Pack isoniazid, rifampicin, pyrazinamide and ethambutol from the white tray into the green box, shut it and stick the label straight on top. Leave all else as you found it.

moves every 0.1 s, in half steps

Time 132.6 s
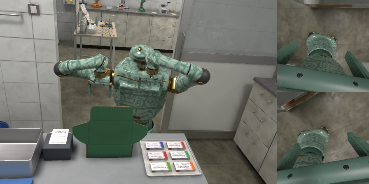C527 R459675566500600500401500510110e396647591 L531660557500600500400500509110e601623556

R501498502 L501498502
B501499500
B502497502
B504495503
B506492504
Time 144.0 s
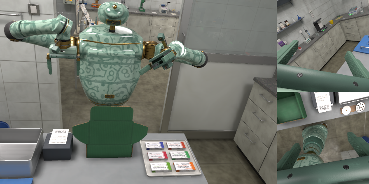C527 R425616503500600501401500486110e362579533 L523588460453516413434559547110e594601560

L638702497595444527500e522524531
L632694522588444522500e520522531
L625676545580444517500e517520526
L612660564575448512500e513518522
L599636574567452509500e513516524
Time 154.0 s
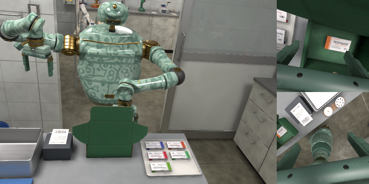C527 R398616499500600500404500529110e348584546 L501679488503598479401500487105e563618534

L606500519
L606500519
L606502519
L606502519
L602506510
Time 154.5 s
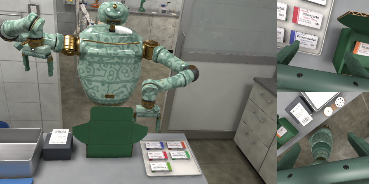C527 R398616499500600500404500529110e348584546 L526679492503598479401500487105e584618549

L592520490
L573538466500498500500
L538554441
L511560431
L498552439498498498500
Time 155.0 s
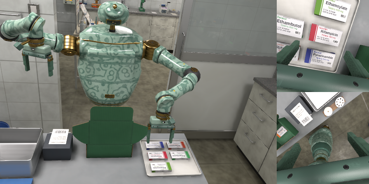C527 R398616499500600500404500529110e348584546 L544690483502598480401499486105e585624551

L496534457
L497516479
L497504494
hold
hold
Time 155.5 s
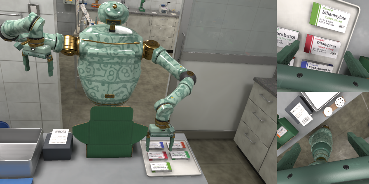C527 R398616500500600500404500529110e348584546 L544695477503598480401500485105e581626548

hold
L500498502
hold
hold
L498518502500504500500
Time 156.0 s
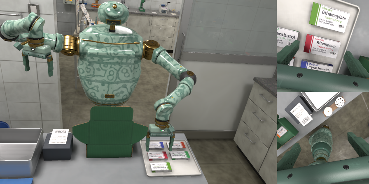C527 R398616499500600500404500529110e348584546 L544695477503598480401500485105e581626548

L497536504500506500500
L499544504
L500540502
L500524502
hold
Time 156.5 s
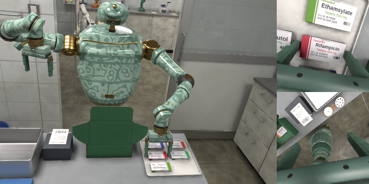C527 R398616499500600500404500529110e348584546 L544704477503598480401500488105e579631548

hold
L500498500500500500484
hold
hold
hold
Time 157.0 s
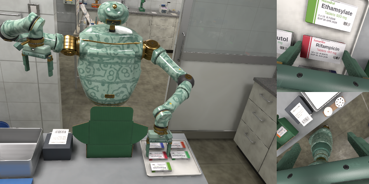C527 R398616499500600500404500529110e348584546 L544704477503598480401500488093e579631548

L500494502
L500476502
L500458502
L500450502
L500456502
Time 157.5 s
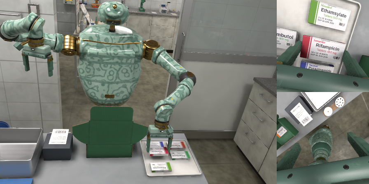C527 R398616499500600500404500529110e348584546 L544697478503598479401500488093e581628549

L500472500
hold
hold
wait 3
L502500502
hold
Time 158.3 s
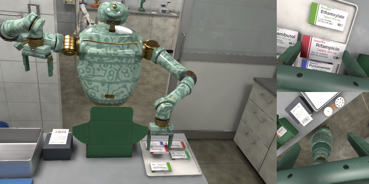C527 R398616499500600500404500529110e348584546 L544693477503598480401500488093e581626548

hold
hold
L501480524
L501460549
L497442568500498500500
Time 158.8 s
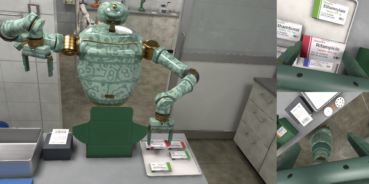C527 R398616499500600500404500529110e348584546 L544688484503598479401500488093e585624552

L484438573
L451450552502498500500e506466499
L418468525
L397482502
L392492489
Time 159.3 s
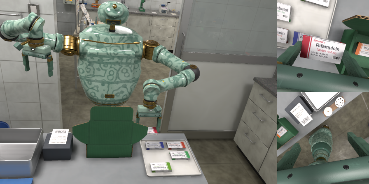C527 R398616499500600500404500529110e348584546 L529679492503598479401501486093e584617549

L393498485502500502500
L393496485
L393496485
L393498485
L395502484
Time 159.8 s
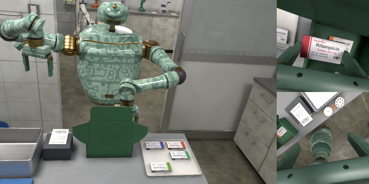C527 R398616499500600500404500529110e348584546 L498678487503598480401500486093e562617534

L399512484
L423544489
L450574493
L478586495
L496580497
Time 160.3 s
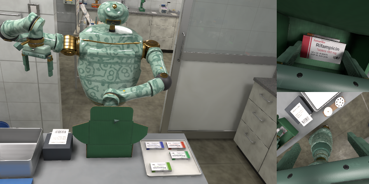C527 R398616499500600500404500529110e348584546 L483694485503598480401500486093e544625530

L502560500
L502540500
L502520500
hold
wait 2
L500500500500500500500
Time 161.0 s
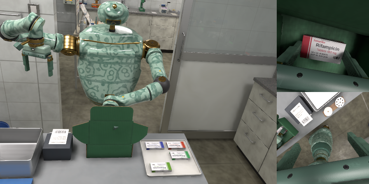C527 R398616500500600500404500529110e348584546 L483701485503598479401500487093e543631531

hold
hold
hold
L502500500500500500512
hold
hold
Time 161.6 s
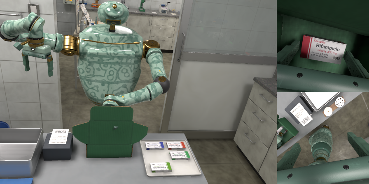C527 R398616499500600500404500529110e348584546 L483701485503598479401500487105e543631531

L500476502
L501446504
L507418505
L516404504
L545418510502500500500
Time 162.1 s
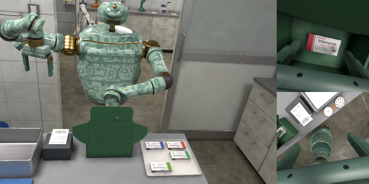C527 R398616499500600500404500529110e348584546 L484686485503598479401500487105e547622530

L578448517
L602476520
L610490521
L612498521
L614500524
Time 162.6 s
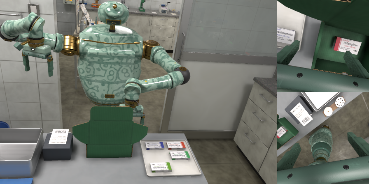C527 R398616499500600500404500529110e348584546 L506678489502598479401500487105e570617538

L612502523
L612506521
L600530520
L584558518498498500500
L561570512498498498500
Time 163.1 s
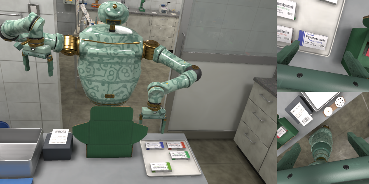C527 R398616500500600500404500529110e348584546 L536685496502598479401499486105e589621554

L539566507
L518544504
L506518503
L502502500
hold
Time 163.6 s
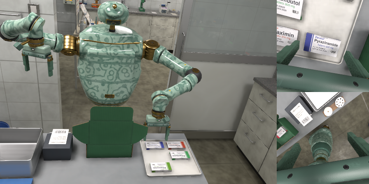C527 R398616499500600500404500529110e348584546 L541695497503598479401500486105e590625558

hold
L500512500
L500532498500504500500
L500542498
L500540498
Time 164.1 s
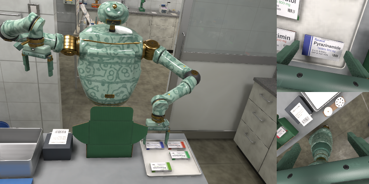C527 R398616499500600500404500529110e348584546 L542701496503598480401500488105e589628558

L500528502
hold
hold
L500498500
L500500500500500500484
hold
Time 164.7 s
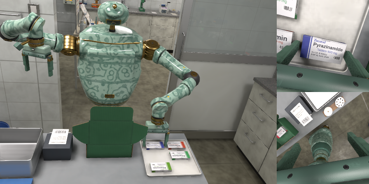C527 R398616499500600500404500529110e348584546 L542704496503598480401500488103e589630558

hold
hold
L500492500
L500472500
L500454502
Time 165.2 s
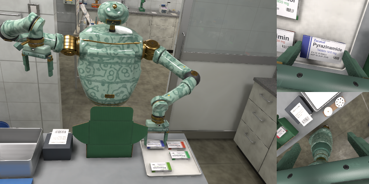C527 R398616499500600500404500529110e348584546 L542702496503598479401500488093e589629558

L500450502
L500458502
L500476500
hold
hold
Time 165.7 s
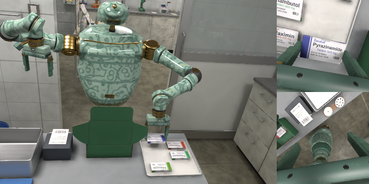C527 R398616499500600500404500529110e348584546 L541693496503598480401500488093e590625558

hold
L490474499
L476446495
L455432490500498500500
L435436487
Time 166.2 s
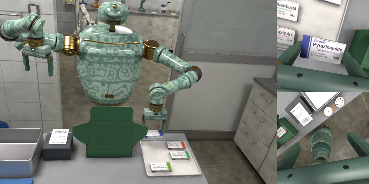C527 R398615500500600500404500529110e348584546 L535683495503598479401500487093e589621554

L417454485
L405476483
L401490483
L399496484500500502500
L399498484500500502500
